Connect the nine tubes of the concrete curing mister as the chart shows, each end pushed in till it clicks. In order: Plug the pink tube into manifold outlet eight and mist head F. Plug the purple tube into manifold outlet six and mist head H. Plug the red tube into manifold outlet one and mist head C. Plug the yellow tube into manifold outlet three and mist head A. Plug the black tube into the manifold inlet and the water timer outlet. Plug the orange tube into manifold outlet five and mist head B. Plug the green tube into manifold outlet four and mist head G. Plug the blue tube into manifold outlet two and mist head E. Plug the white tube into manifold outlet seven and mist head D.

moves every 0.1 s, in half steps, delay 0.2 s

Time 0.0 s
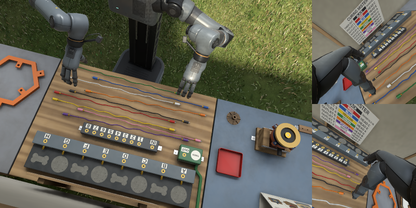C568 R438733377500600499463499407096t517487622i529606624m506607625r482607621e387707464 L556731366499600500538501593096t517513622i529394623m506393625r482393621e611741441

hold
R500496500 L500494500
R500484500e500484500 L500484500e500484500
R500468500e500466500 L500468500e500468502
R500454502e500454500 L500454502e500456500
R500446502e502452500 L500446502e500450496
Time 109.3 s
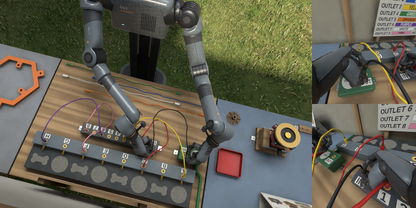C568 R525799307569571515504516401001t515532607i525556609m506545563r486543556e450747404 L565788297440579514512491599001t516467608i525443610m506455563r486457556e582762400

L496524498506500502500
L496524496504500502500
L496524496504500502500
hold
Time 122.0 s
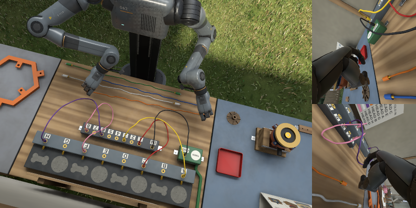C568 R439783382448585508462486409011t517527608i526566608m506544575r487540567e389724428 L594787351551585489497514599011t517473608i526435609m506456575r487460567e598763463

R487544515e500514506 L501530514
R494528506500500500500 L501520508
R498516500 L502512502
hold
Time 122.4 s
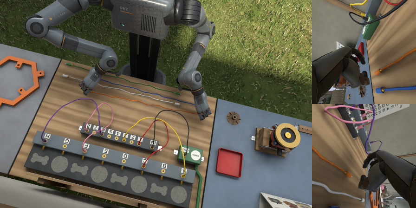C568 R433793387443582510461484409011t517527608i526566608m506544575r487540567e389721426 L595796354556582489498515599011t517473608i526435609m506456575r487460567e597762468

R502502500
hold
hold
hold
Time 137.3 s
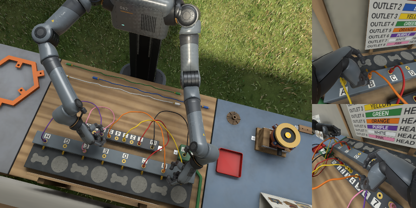C568 R464782319568569525518517403012t518527608i526566609m506544575r487541567e399723414 L541780274441579519518491598011t518473607i526434609m506456575r487460567e564745377

R500474500e500470498 L500474500e498474500
R500458500e500458500 L500458500e500460500
R502456502e500458500 L500454502e500456500
R502462502e502460500 L500460502e500458500
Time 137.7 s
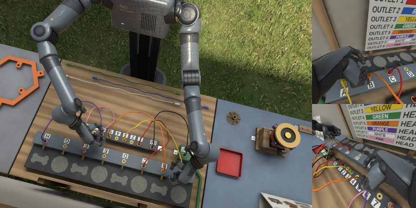C568 R464779318568569525518517403012t518527608i526566609m506544575r487541567e399720414 L541777274441579519518491598011t518472607i526434609m506456575r487460567e564742377

R500476502e502474500 L500476500e500472500
hold
hold
hold
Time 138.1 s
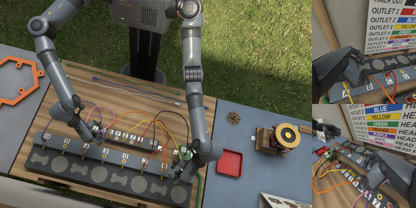C568 R464771319568569525518517403012t518527608i526566609m506544575r487541567e399712414 L541769274441579518518491598011t518472607i526434609m506456575r487460567e564734377

hold
L500498502
Re502510502
R502500500e505536510
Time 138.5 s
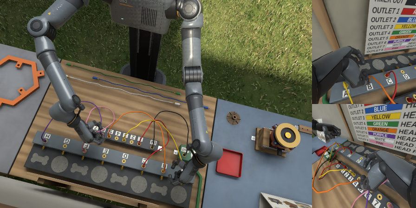C568 R464771319568569525518517403012t518527608i526566609m506544575r487541567e399712414 L541769274441579519518491598011t518472607i526434609m506456575r487460567e564734377

Re511558517
Re519568517
Re525564516
Re531564514
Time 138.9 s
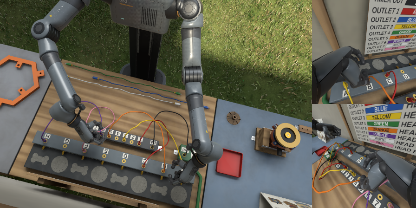C568 R464771319568569525518517403012t518527608i526566609m506544575r487541567e400719416 L541769274441579519518491598011t518472607i526434609m506456575r487460567e564734377

Re537562512
Re546560509
R500502500e552556507
R502502502e558552504
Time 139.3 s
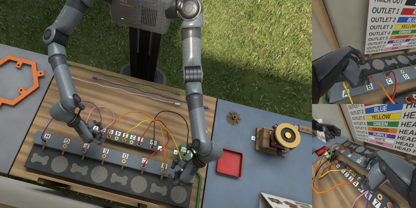C568 R464771319568569525518517403012t518527608i526566609m506544575r487541567e407732419 L541769274441579519518491598011t518472607i526434609m506456575r487460567e564734377

Re564546500
Re568540496
Re571532493
R500500504e565524494 L500500504
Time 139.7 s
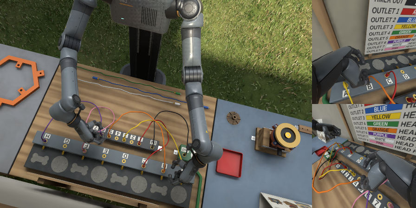C568 R464771319568569524518517403012t518527608i526566609m506544575r487541567e419744420 L541769274441579519518491598011t518472607i526434609m506456575r487460567e564734377

R491498519499500508500e525522514 L503498520498500494500
R477494541499504518500e490524537 L505496544497498486500
R462488566498508526500 L507492571493498480500
R453484581498510530500 L508490589492498475500
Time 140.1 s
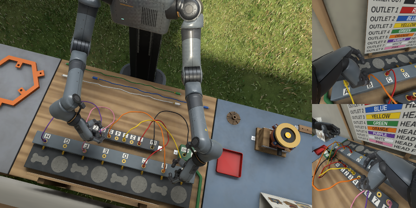C568 R463771320567570524517517403011t518527608i526566609m506544575r487541567e430750421 L541769276443580518518491598011t518472607i526434609m506456575r487460567e564736379

R448488587498510532500 L510494595492496473500
R448490585500510532500 L510496593494496472500
R447492581500510532500 L510500591494498472500
R445494581500510532500 L510500591494498474500
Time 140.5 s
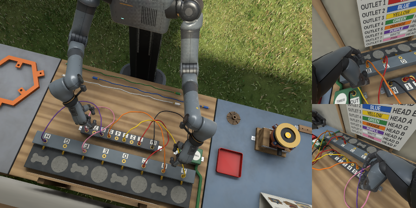C568 R451769338549585517504517402011t518527608i526566609m506544575r487541567e424756436 L544768295460591510513494599011t518472607i526434609m506456575r487460567e566752395

R443498582500510534500 L510502593494498474500
R445498583500510534500 L510502593494498472500
R445500583500510532500 L510504591494496472500
R445504581500510532500e485498579 L510508591494496472500
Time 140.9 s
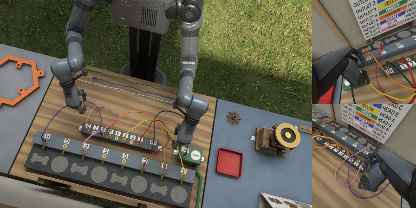C568 R438768355528595512491516402011t518527608i526566609m506544575r487541567e418759452 L548768314479598504510498600011t518472607i526434609m506456575r487460567e568762413

R445506581500510534500e497500582 L510512591494498472500
R445508581500510534500 L512514591494498472500
R447512581500512534500 L512518591494496472500
R449516583500512534500 L510520589492496471500
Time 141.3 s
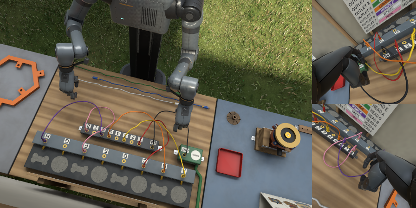C568 R426769371509599510480511403011t518527608i526566609m506544575r487541567e415758470 L550770331498600498507502600011t518472607i526434609m506456575r487460567e572766431

R449520583498510532500 L510524587492498471500
R451522583498510532500 L512528587494498472500
R455528583500510534500e525462602 L513532585494496474500
R459534583500512534500 L513538583494496474500
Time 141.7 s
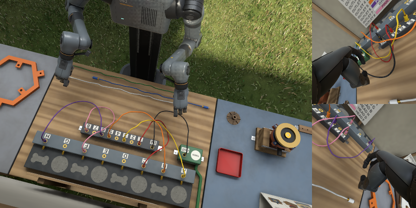C568 R412773391482598508469502405011t518527608i526566609m506544575r487541567e414753491 L554774352522597491505508600011t518472607i526434609m506456575r487460567e577764453

R465540582498512534500 L513542579494496472500
R469546582498512534500 L511546577492496471500
R477554583498512534500 L511552575492496471500
R485558579500510532500e532452556 L511554571494496474500
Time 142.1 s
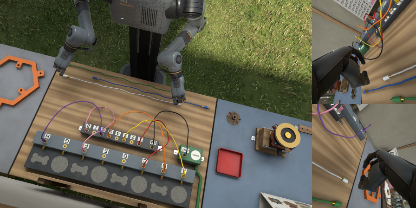C568 R403780408459591510461492408011t518527608i526566609m506544575r487541567e421744513 L558782370542590487504512599011t518472607i526434609m506456575r487460567e582756475

R494556568501506520500e513454541 L512552557495498484500
R499548552499502508500e508464529 L509544543
R500538536 L508534531
R501526522 L505524520
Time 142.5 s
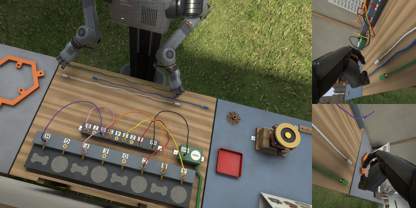C568 R400790423445582512457484411011t518527608i526566609m506544575r487541567e429734526 L560791383555582484504517599011t518472607i526434609m506456575r487460567e586745487

R501514512 L503514510
R502508506 L502506504
hold
hold
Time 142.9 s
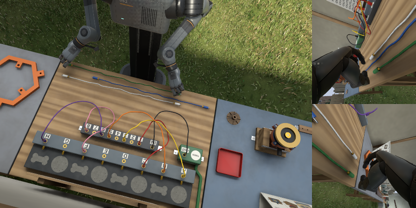C568 R400796429444582512457484411011t518527608i526566609m506544575r487541567e430730529 L561797388555582484505517599011t518472607i526434609m506456575r487460567e588742490

hold
R502506500502502506500 L500508502498500494500
R504514502503502512500 L498516502497500488500
R506522502505502518500 L498522502495502482500
R506528502507504522500 L498528502495502478500
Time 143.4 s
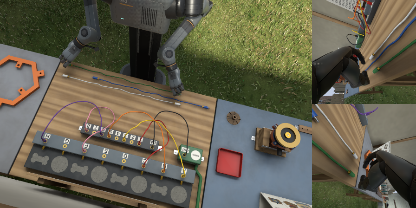C568 R400797429443581513457483411011t518527608i526566609m506544575r487541567e431731529 L562798388556581483505517598011t518472607i526434609m506456575r487460567e588742490

R506530500507504522500 L498532502496502476500
R504528500507504522500 L498530502493502478500
R502526500 L498526502495502486500
R500524500502500504500 L500524500
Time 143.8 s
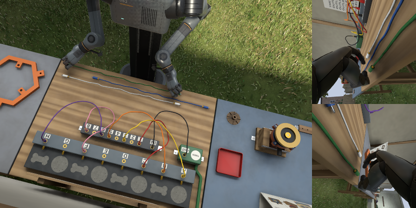C568 R401802430431571518457481412011t518527608i526566609m506544575r487541567e434737525 L562803389568570480509519598011t518472607i526434609m506456575r487460567e586746487

R500520502 L500520500
R500514502 L500514500
R500508500 L500508500
hold
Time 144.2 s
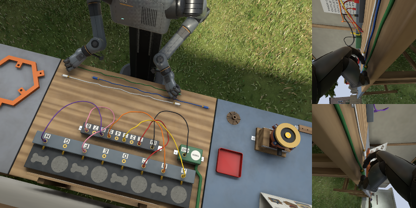C568 R401806430427566520458480412011t518527608i526566609m506544575r487541567e435741523 L562808389572565478511521597011t518472607i526434609m506456575r487460567e585748485

Lt500501501
hold
Rt501502500i500498500 Lt501499501i500503500
R500500500t501504500i500496500 Lt501496501i500505500
Ri500495500 L502500500i500505500
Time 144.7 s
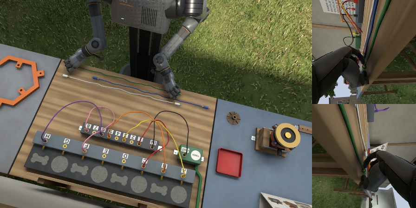C568 R401808430427566520458480412011t516527607i526566609m506544575r487541567e435741522 L561809389572565478511521597010t517472607i526434609m506456575r487460567e585748485

Ri500495500 Li500505500e508498495
Rt500502500i499495500 L502502500i499505500
R500504500t500502500i500495500 L500504500t500499500i499505500
R500506502t500502500i500495500 L500506500t500502500i500501500
